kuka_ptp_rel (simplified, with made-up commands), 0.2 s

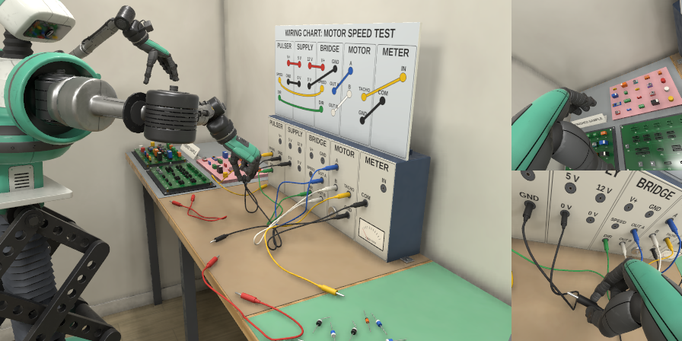R joints 89 79 -93 122 51 -75 101, 475 -325 113, 6 20 -98, 68 -72 -10, 0, tips 15 36 123, 16 57 124, 6 45 63, -10 43 56, -22 42 51. L joints 98 40 -62 108 65 -101 58, 512 113 354, 0 0 -100, -100 0 0, 96, tips 15 12 123, 21 -106 124, 4 -106 125, -13 -107 122, -28 -104 102. Torso joints 254. Base. Camera -320 -1164 510, 67 67 -31, 70 -71 -1

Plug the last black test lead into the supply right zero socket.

R: PTP_REL {A1 -0.06, A2 -3.00, A3 1.59, A4 -3.29, A5 2.16, A6 -3.82, A7 5.98}
R: GRIP(0.6)
L: PTP_REL {A1 0.11, A2 -0.09, A3 0.03, A4 -0.07, A5 0.03, A6 -0.09, A7 0.00}
